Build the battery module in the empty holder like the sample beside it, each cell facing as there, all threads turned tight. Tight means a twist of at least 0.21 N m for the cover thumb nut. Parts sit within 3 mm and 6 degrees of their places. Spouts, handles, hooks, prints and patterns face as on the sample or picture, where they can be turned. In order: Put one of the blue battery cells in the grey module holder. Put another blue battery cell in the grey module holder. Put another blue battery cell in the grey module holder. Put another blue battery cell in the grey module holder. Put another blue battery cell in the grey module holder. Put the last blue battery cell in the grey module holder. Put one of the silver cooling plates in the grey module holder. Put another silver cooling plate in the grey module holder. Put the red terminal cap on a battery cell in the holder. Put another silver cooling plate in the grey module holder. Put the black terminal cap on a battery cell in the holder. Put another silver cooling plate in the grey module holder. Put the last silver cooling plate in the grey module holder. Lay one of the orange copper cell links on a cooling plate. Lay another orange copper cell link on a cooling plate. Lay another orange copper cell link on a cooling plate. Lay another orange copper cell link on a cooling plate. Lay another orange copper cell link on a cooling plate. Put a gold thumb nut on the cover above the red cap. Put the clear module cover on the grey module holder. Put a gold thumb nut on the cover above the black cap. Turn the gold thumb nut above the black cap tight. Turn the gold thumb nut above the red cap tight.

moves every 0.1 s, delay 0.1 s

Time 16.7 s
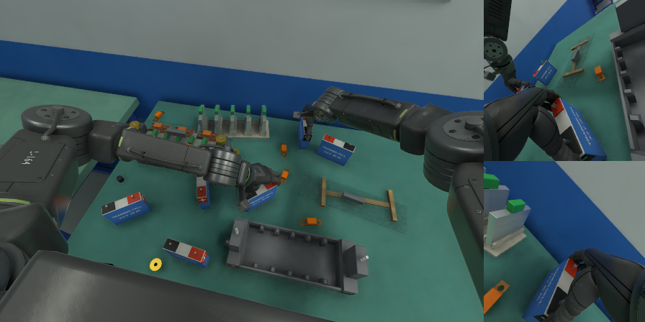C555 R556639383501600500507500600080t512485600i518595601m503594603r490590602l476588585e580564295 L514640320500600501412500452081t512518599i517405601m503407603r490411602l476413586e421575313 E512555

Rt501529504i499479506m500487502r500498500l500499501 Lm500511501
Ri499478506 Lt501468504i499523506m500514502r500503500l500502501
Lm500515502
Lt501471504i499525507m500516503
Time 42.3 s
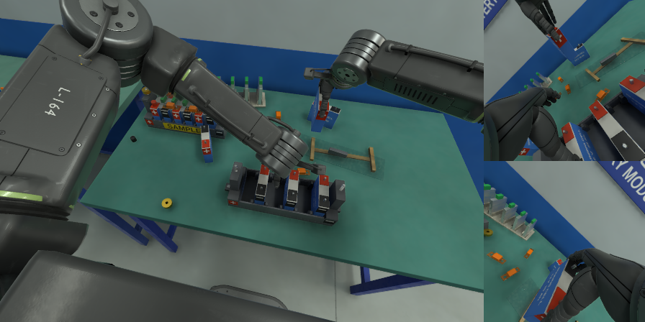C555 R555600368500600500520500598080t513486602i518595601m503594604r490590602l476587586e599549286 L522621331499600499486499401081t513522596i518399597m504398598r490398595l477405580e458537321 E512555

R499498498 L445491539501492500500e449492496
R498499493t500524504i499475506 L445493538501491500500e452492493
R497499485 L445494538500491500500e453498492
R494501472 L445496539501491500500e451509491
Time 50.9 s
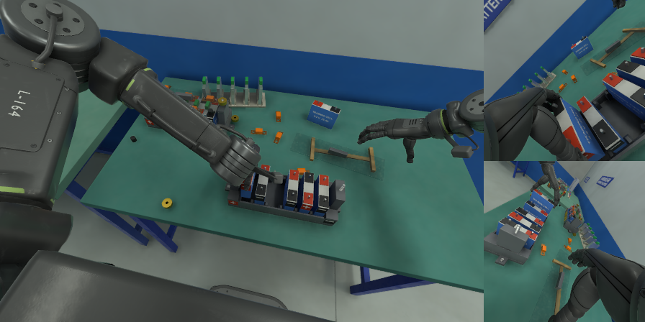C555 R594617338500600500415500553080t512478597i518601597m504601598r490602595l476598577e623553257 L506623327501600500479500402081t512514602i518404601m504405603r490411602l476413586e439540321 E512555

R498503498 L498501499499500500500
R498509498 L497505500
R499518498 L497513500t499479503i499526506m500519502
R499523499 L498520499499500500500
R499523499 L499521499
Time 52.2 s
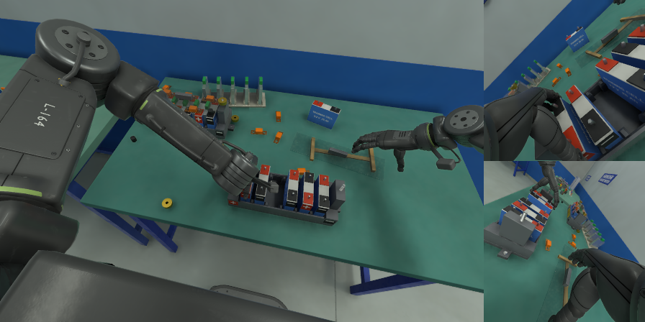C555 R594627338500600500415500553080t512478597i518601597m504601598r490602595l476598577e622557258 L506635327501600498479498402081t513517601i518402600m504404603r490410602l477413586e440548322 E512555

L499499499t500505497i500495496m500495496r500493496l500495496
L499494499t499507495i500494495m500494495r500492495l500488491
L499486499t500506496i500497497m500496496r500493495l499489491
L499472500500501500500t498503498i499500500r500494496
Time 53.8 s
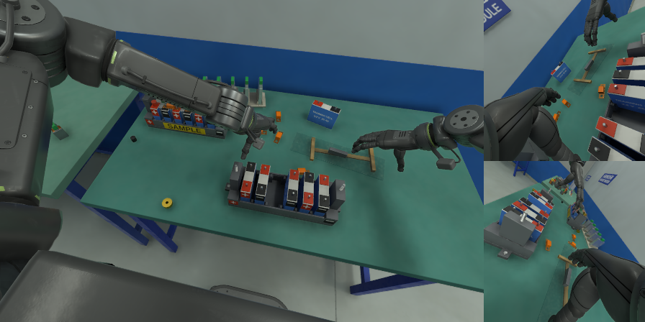C555 R594627338500600500415500553080t512478597i518601597m504601598r490602595l476598577e622557258 L513618345500600499430499428081t513523596i518399597m504397598r490398595l476401577e431537319 E512555

L508503524501522499500e510509504
L508502524501522499500e508514504
L508502525501522499500e507525505
L508502525501522500500e507535505
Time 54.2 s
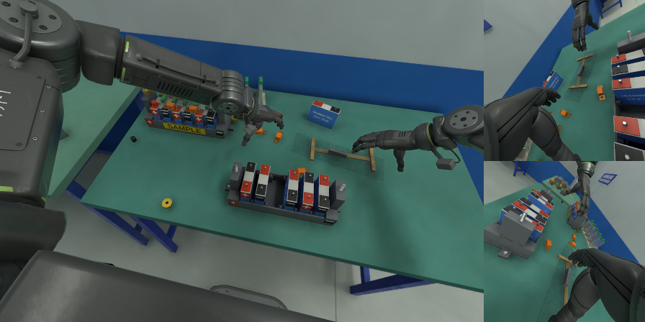C555 R594627338500600500415500553080t512478597i518601597m504601598r490602595l476598577e622557258 L516619354500600499414499449081t513523596i518399597m504397598r490398595l476401577e433540320 E512555

L508503524501522500500e510539505
L508504523501522500500e516539504
L508503523501522499500e522534503
L508503521501521499500e527530502
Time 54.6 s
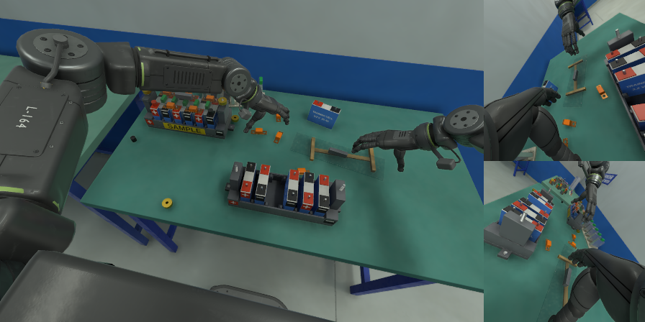C555 R594627338500600500415500553080t512478597i518601597m504601598r490602595l476598577e622557258 L519620363499600499404499473081t513523596i518399597m504397598r490398595l476401577e437552322 E512555

L507502519501519499500e532523502
L505502514501515500500
L503501509501510500500
hold
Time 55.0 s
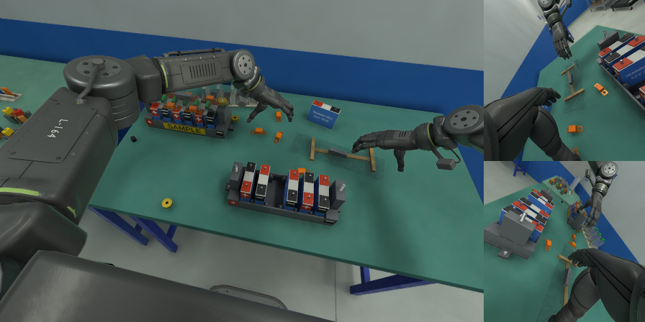C555 R594627337500600500415500553080t512478597i518601597m504601598r490602595l476598577e622557258 L522621370500600500400500496081t513523596i518399597m504397598r490398595l476401577e446560322 E512555

L499499501500502500500
L498499499500501500500
hold
hold
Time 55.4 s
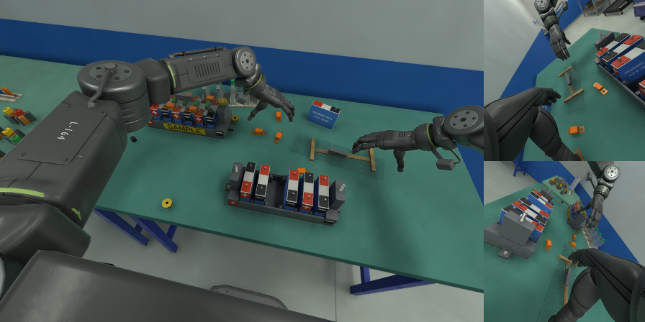C555 R594627337500600500415500553080t512478597i518601597m504601598r490602595l476598577e622557258 L522622372500600500400500501081t513523596i518399597m504397598r490398595l476401577e449562322 E512555

hold
B504502500
B512506500
B522511500
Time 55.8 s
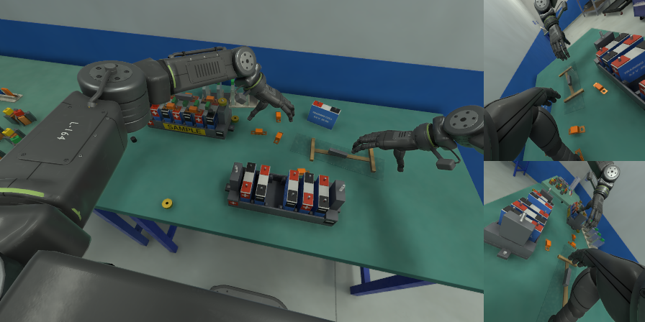C555 R594627338500600500415499553080t512478597i518601597m504601598r490602595l476598577e622557259 L522621372500600500400500501081t513523596i518399597m504397598r490398595l476401577e449562323 E512555

B531515500
L498502503 B538519500
B544522500
B548524500
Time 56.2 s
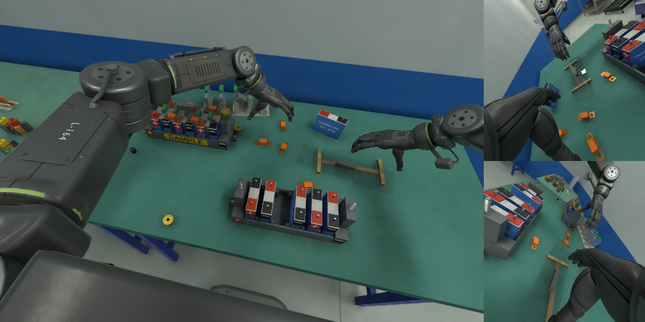C555 R594627338500600500415500553080t512478597i518601597m504601598r490602595l476598577e622558257 L522622372500600500400500501081t513523596i518399597m504397598r490398595l476401577e450562320 E512555

B551525500
B552526501
B552526501
B550525500
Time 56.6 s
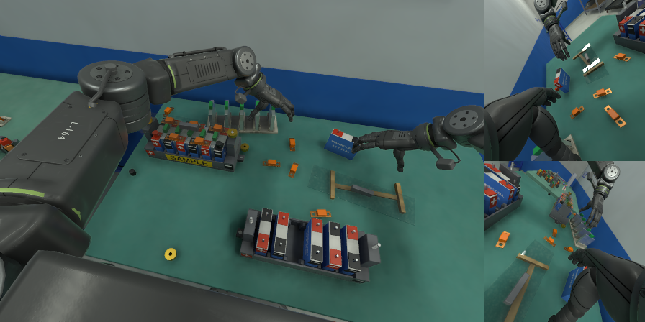C555 R594627338500600500415500553080t512478597i518601597m504601598r490602595l476598577e622557255 L522622372500600500400500501081t513523596i518399597m504397598r490398595l476401577e450562320 E512555

B546523500
B541520500
B534517500
B526513500
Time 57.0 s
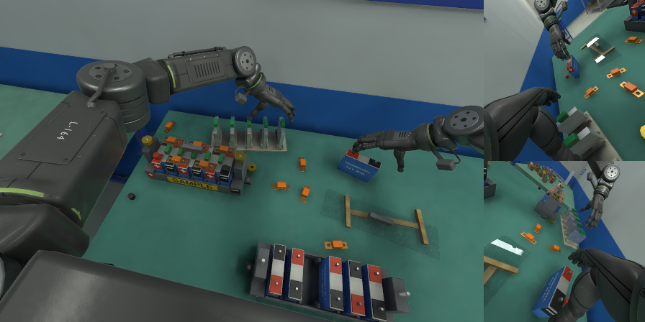C555 R594627337500600500415500553080t512478597i518601597m504601598r490602595l476598577e623557255 L523622371500600500400500501081t513523596i518399597m504397598r490398595l476401577e449561319 E512555

B518509500
B509504500
hold
hold
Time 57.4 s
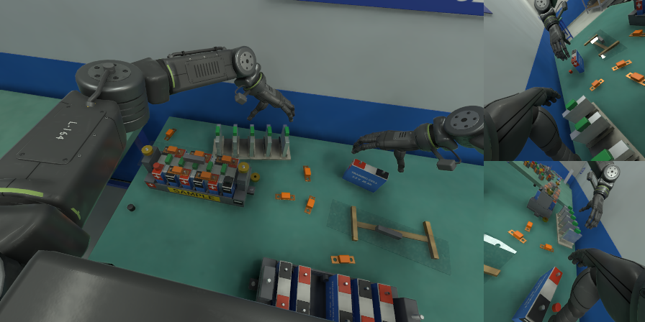C555 R594627337500600500415500553080t512478597i518601597m504601598r490602595l476598577e622557256 L522622371500600500400500501081t513523596i518399597m504397598r490398595l476401577e449561321 E512555

hold
hold
hold
hold
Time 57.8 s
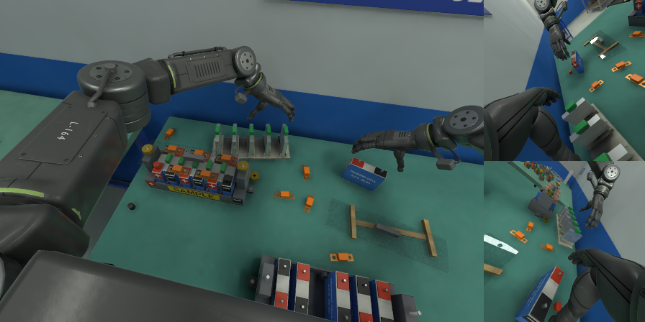C555 R594627338500600500415500553080t512478597i518601597m504601598r490602595l476598577e622557259 L522622372500600500400500501081t513523596i518399597m504397598r490398595l476401577e449562323 E512555

hold
hold
hold
Lt500498501i500502502m500502501r500503501
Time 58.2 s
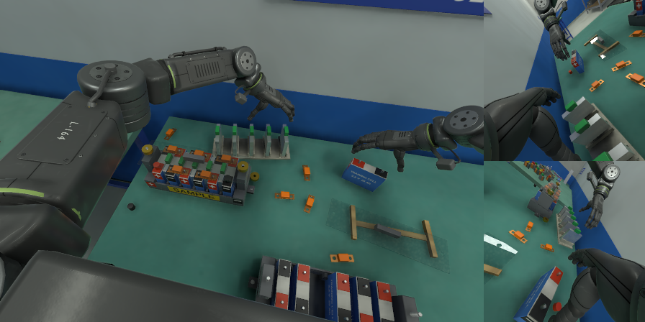C555 R594627337500600500415500553080t512478597i518601597m504601598r490602595l476598577e622557258 L522622372500600500400500501081t513523596i518399597m504397598r490398595l476401577e449562323 E512555

Lt500494504i501506505m500505503r500523505l501510508
Lt500490506i502510506m501509505r501558491l503539512
Lt501490506i502511506m501510506r501560470l505562493
Li501507503m501508504r501541458l505553468
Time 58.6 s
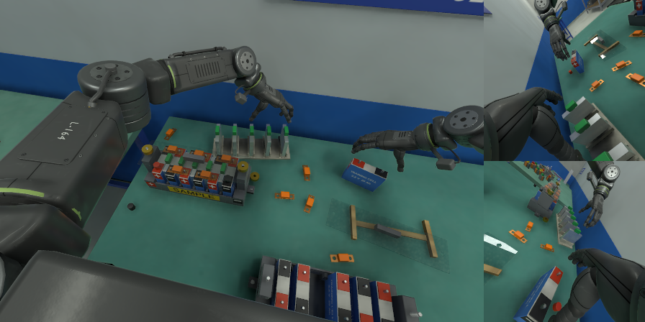C555 R594627338500600500415500553080t512478597i518601597m504601598r490602595l476598577e622557258 L522622372500600500400500501081t513516601i520406602m504404602r490441595l478427589e449562322 E512555

Lt500496501r500513471l502527463
Lt499498501r501503487
Ll501500495
Ll501500498
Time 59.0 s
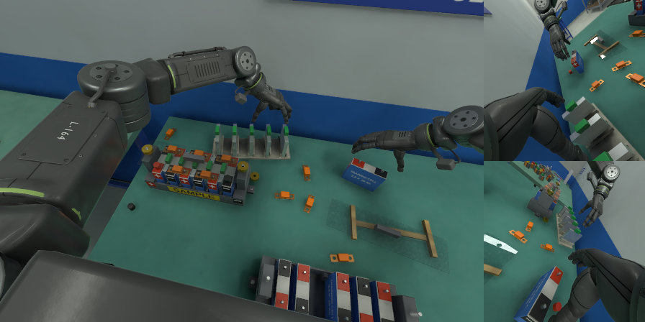C555 R594627338500600500415500553080t512478597i518601597m504601598r490602595l476598577e622557258 L522622372500600500400500501081t513511603i520411604m505410605r491466558l482468552e449562322 E512555

Lr500500498
hold
Ll500500499
L499500499t500495501i500509501m500507500
L499501499t500489501i500515501m500512500
L499502498t500489501i500514501m500513501
